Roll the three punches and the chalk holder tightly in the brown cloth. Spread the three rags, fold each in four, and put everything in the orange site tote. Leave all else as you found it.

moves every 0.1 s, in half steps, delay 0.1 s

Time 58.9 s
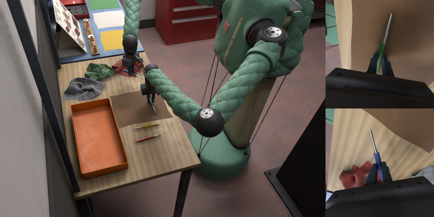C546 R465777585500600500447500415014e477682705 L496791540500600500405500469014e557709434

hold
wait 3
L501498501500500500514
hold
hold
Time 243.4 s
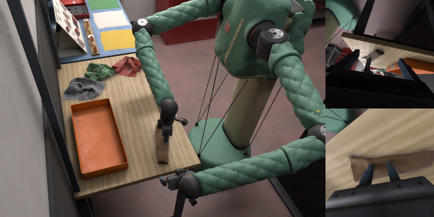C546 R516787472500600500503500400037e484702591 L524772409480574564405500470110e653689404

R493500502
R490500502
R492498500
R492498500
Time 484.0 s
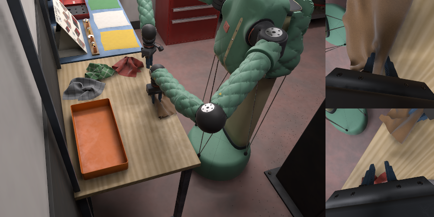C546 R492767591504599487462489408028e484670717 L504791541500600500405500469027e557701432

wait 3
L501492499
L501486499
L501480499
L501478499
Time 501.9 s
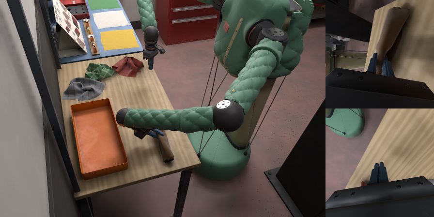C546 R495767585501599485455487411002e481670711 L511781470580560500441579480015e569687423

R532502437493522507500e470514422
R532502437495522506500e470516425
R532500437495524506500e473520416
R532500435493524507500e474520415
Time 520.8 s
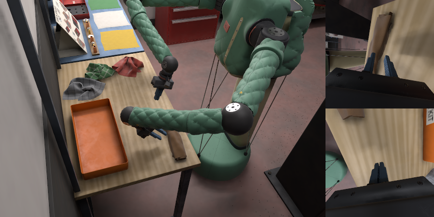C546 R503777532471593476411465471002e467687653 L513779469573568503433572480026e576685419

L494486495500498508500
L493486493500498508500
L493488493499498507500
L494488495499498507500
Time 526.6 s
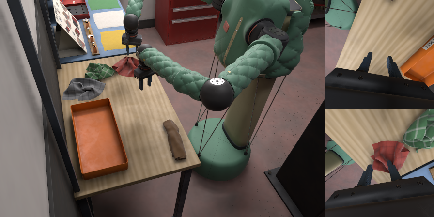C546 R465758608500600500401500512042e490672728 L488756533500600500425500434042e557670432

R474508511500536500500e496508496 L497502524500464500500
R474510511500536500500 L497502524500464500500
R471514511500536500500 L497502524500464500500
R471520511501538501500 L497504524500462500500
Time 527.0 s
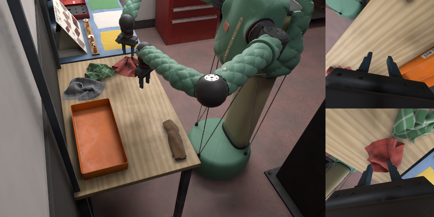C546 R459761611501600500407501538042e490673729 L487757538500600500445500416042e553669435

R470526513500538503500 L497504524500464500500
R468532514500536503500 L497502524501464501500
R467538516500536500500 L499502526501464501500
R468538514500536500500e491518486 L497502524500464500500e476508521
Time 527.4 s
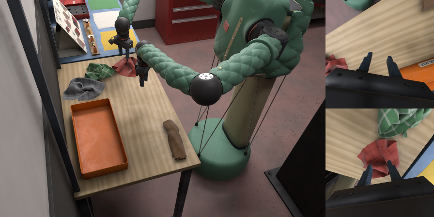C546 R451768614500600500421500561042e490676729 L485758544500600500469500405042e549670439

R468536514500536500500e488516484 L497502524500464500500e473502527
R472530513501532501500 L498502520500470500500e477504522
R482522508500524500500 L501500514500478500500e482508517
R492512503499514501500 L502500507500488500500e488512511
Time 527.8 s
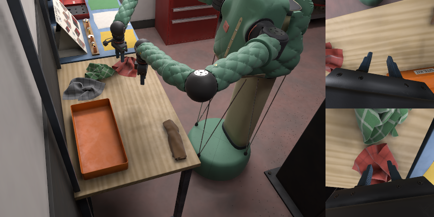C546 R445775617501600501438500579042e490679728 L484759549500600500493500400042e545670442

R497502500 L503498503500494500500
R500498500501502501500
R503496500
hold
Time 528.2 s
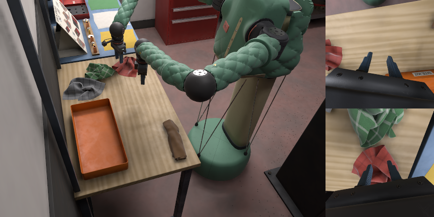C546 R444777617500600500442500581042e489680728 L484759549500600499497499400042e544670443

R503496500500498500492 L501498501501500501497
R503494500497496500500 L500498506501498501500
R503490500497494500500 L499502510500492500500
R504484504494488500500 L497506521500486500500
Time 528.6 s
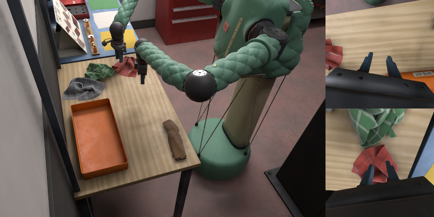C546 R444776617500600499440501580034e490680728 L484759550500600500498500400039e544671443

R503478505494482500500 L493510532500480500500
R502476510493478499500 L491512537499476501500
R503474508492476500500 L488514540499476501500
R505474510490476499500 L488516540501474501500
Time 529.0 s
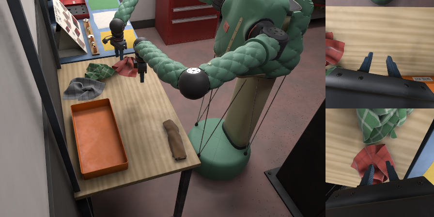C546 R444773619501600495430504571034e492680732 L482762557500600499513499401039e539672448

R506474508490476499500 L491514540501474501500e467518540
R506476508492476500500e508498510 L491514537501474501500e468514539
R505476510492478500500 L489514539500474500500
R505474510490476499500 L489514542500474500500
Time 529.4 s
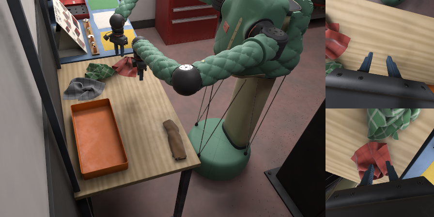C546 R444768621502599488419509558034e496680737 L479766566500600500531500405039e533675455

R506478511490476499500 L489516542501474501500
R505476512490476502500 L488514540501478501500
R506474511489474503500 L488516540501482501500
R506474511487474502500 L488514543500484500500e470516546
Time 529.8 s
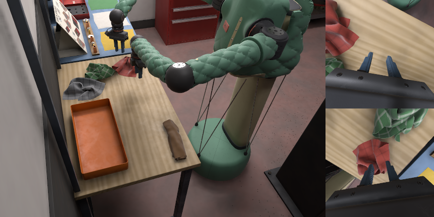C546 R445763624505598482410512542034e500679742 L476770574500600500547500412039e527678463

R506476511486474504500 L488512543500486500500
R506476511488474505500 L484512545499486501500
R505476512488474505500 L484514545500486500500
R503474511486474504500 L485512543501488501500
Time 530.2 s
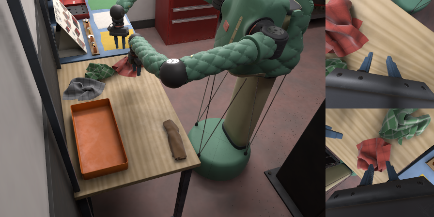C546 R446759626506596474403512523034e505680747 L473773584500600499556500417039e522680472

R505474512485472505500 L487514542501488501500
R508476512488472505500 L488514537501486501500
R509476514488474505500 L489514536500486500500e474518547
R509480514486474504500e512506511 L490518532500486500500
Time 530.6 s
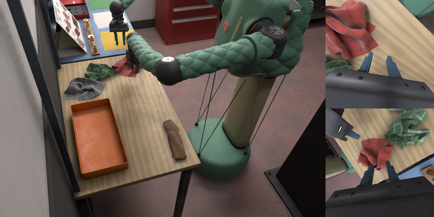C546 R446755629509594466401510502034e509681752 L469776592500600500564500423039e517684480

R509480514485474505500 L493520529499488501500
R508480512485474505500 L493520520500490503500
R509484514482476505500 L498524517
R509484511482480505500 L498526511500498500500
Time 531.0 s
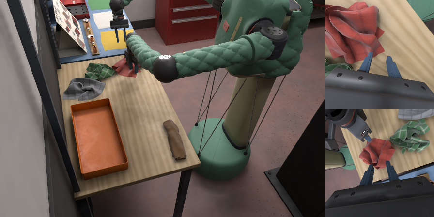C546 R448751632513590458402506482034e514681756 L467781598499600500570500429039e515687486

R511486512485482505500 L498528509
R509490508489486503500 L500522506
R506492505492492503500 L503514503
R504494501496496502500 L501504501
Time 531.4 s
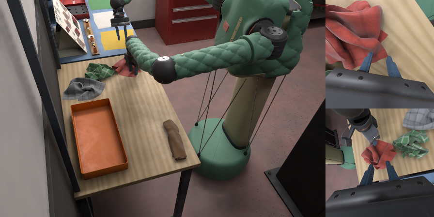C546 R449749635516585450404500471034e518683760 L467787600500600499570500429039e514691489

hold
hold
hold
L503502497
L503510497
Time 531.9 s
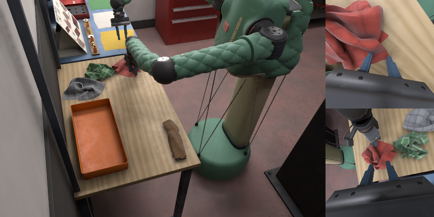C546 R449749635516585450405500470034e519683760 L467788600500600499570500429039e513692490

L503516500
L503518500
L503512500
L504502498
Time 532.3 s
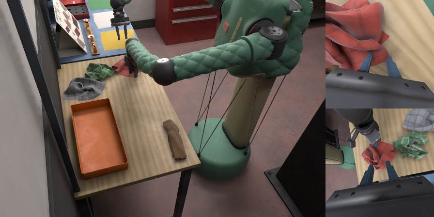C546 R449749635516585450405500470034e519683760 L467791600500600500570500429039e513694490

hold
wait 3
L500500500500500500490
L499500501500500500490
L497500503501500501490
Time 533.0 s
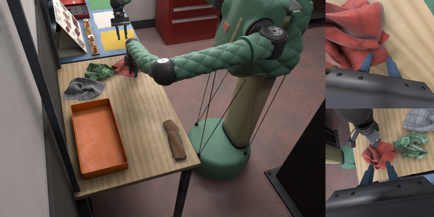C546 R449749635516585450405500470034e519683760 L467791600500600499570500429036e513694490

L499500504
L497500503
hold
R503496500
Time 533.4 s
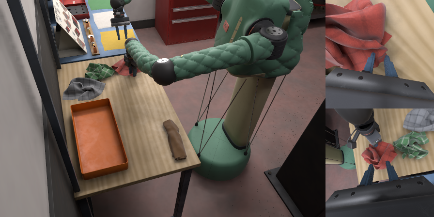C546 R449749635516585450405500470034e519683760 L466791601500600500570500429027e513695491

hold
hold
L501500499500500500490
L499500501500500500490
L496500504500500500490
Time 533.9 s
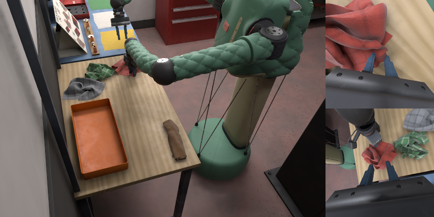C546 R449749635516585450405500470034e519683760 L465791602500600500570500429026e513695491

L496500504500500500490
L499500504
L501500501501500501497
hold
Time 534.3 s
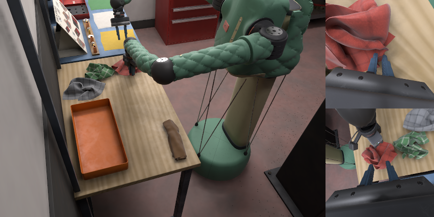C546 R449749635516585450405500470034e519683760 L464791603500600499570500428012e513695493

hold
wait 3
L503500500500500500494
L499500501500500500494
L497500503500500500494
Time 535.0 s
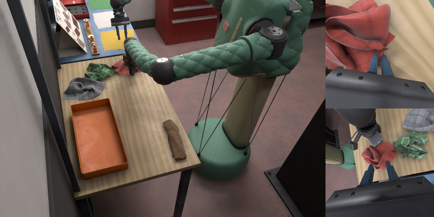C546 R449749635516585450405500470034e519683760 L464791603500600500570500428011e513695492

L497500506
L499500504
hold
hold
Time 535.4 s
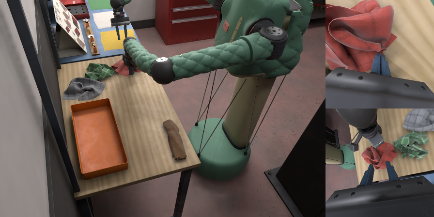C546 R449749635516585450405500470034e519683760 L463791604500600500570500428003e512695494

hold
hold
L501496499
hold
L501494501
L501492501
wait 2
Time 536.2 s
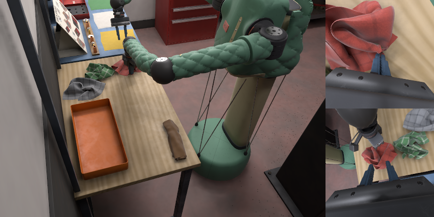C546 R449749635516585450405500470034e519683761 L463791604500600500570500428003e512695494

hold
hold
R501496499499500499500 L504488498
L505478497500504500500
R504496498497500500500 L505464494500510500500
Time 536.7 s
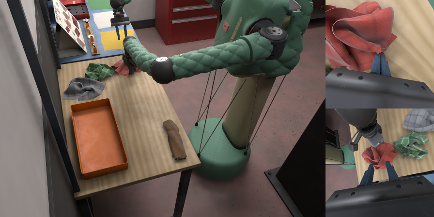C546 R449749635516585449405500470034e519684761 L463789604500600500570500428003e512695494

R504496498497500500500 L507452493500514500500
R504496498496500499500 L508442491500514500500e501472493
L508438491500516500500
R501498499496500499500 L508438488500518500500
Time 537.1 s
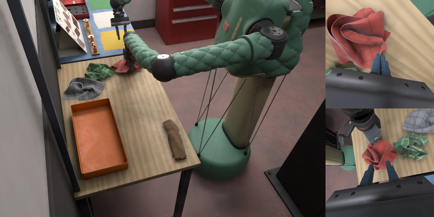C546 R449749635517583447405500470034e520684761 L464779602500600500562500422003e513689491

R501498499 L509438487500518500500
R504498498496500499500 L508440485500516500500
R505496497496500499500e491506495 L509440484500518500500e504472490
R503496497496500499500e491506492 L509440484500520500500e504472493
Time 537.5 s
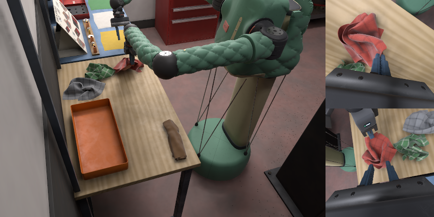C546 R449749635518581445405500470034e520685761 L466767600500600500552500415003e514683487

R503496497496500499500e493502493 L508438483500524500500e505472491
R504496496494500497500 L509442481500528500500
R505496494493500496500 L509442478500530500500
R507496493491500498500 L510440477500532500500
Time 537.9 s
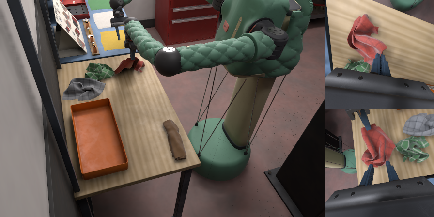C546 R449749634519579442405500470034e521685762 L467756596499600500535500406003e516675483

R508496491493500499500 L510438477500532500500
R509496490493500499500 L510440474500532500500e509476487
R511496488491500498500 L511440472500532500500
R511496488491500498500 L513440471500534500500
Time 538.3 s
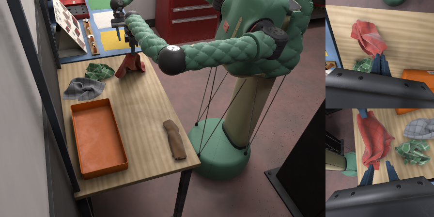C546 R450749633520575437405500469034e521686762 L468743591499600500513500401003e519669477

R511496488494500497500 L512444468500532500500
R511498485494500497500 L512444468500532500500
R512498484491500498500 L512444465499532499500
R513496482491500498500 L512450465499532499500e513484482
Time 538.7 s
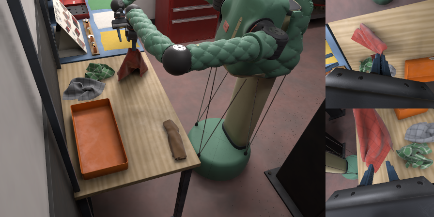C546 R452749630521572434405500469034e521687762 L470732585499600501489500401003e524664471

R512496484493500499500 L514454467500532500500e515486481
R513498482491500498500 L514454464500534500500e517490475
R515498481491500498500 L515460465500532500500e516496476
R514498478490500496500 L515460462500532500500e517498475
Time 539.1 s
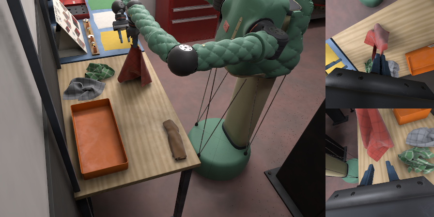C546 R454749627523567429405500469034e521688762 L473723578500600500466500406003e528660465

R513498474490500496500 L515462462500532500500e516496479
R514500472487500496500 L515464460500532500500
R515500468487500496500 L516466458500534500500
R518500465487500496500 L516466458499532499500
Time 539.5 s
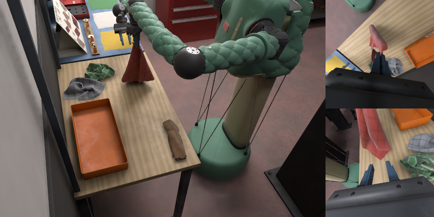C546 R457750622524560424405500469034e520689761 L475716570500600501445500417003e534657458

R519500461487500496500 L516466455499532499500
R519504458487500496500 L517468454500532500500
R519504455487500496500 L519470452500534500500
R522506452488500495500 L519472449500534500500e525500472
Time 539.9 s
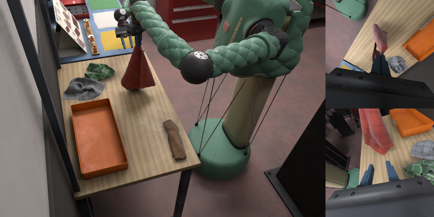C546 R460751613526552419405500469034e518692759 L478709561500600501427500432003e539657451

R522504452488500495500 L519474449500532500500
R524506449487500496500 L520474448500532500500
R523506448487500496500e470524470 L520478448500532500500
R523506448489500498500 L517480451500530500500
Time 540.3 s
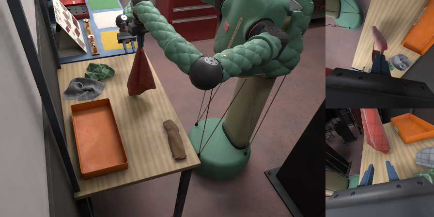C546 R464753603528544415405500469034e514697755 L482704550500600501412500452003e547656443

R520504454489500498500 L516484455499526499500
R516504464491500498500 L515488465499520499500
R510502477494502497500 L510490477500514500500
R505498488 L506494487
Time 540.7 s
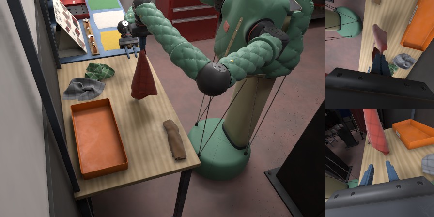C546 R467754595529538412405500469034e510701751 L484702542501600500405501467003e553657438

L505496494
R504496498
hold
hold
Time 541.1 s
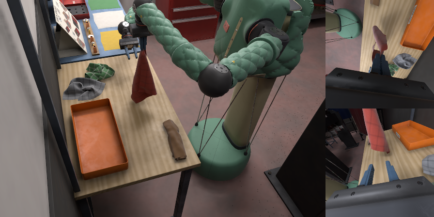C546 R468754594528537411405500470034e510701751 L484702541500600500405500469003e554658436

hold
hold
hold
hold
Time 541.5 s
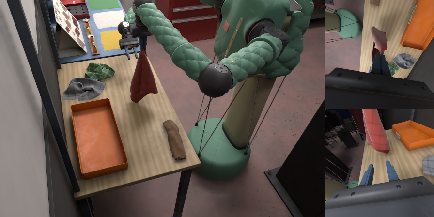C546 R468754594528537411405500470034e510701751 L484702541500600500405500469003e554658436

hold
hold
hold
hold
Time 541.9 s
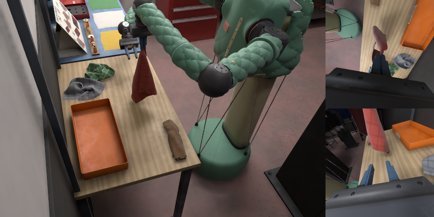C546 R468754594528537411405500470034e510701751 L484702541500600500405500469003e554658436

hold
hold
hold
hold
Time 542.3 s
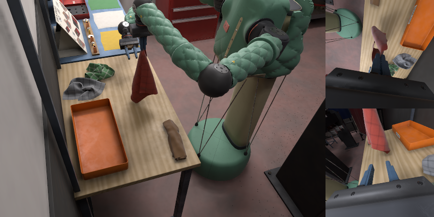C546 R468754594528537411405500470034e510701751 L484702541500600500405500469003e554658436

hold
hold
hold
hold
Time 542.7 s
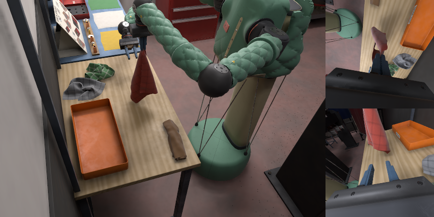C546 R468754594528537411405500470034e510701751 L484702541500600500405500469003e554658436

hold
hold
hold
hold
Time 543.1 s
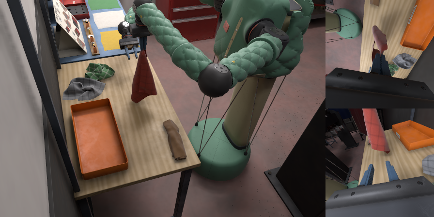C546 R468754594528537411405500470034e510701751 L484702541500600500405500469003e554658436

hold
hold
hold
hold
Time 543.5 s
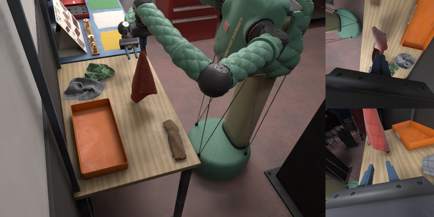C546 R468754594528537411405500470034e510701751 L484702541500600500405500469003e554658436

hold
hold
hold
hold
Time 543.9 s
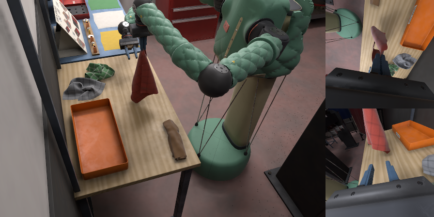C546 R468754594528537411405500470034e510701751 L484702541500600500405500469003e554658436

hold
hold
hold
hold
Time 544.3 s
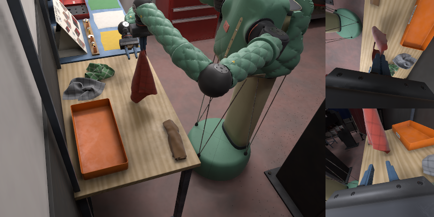C546 R468754594528537411405500470034e510701751 L484702541500600500405500469003e554658436

hold
hold
hold
hold
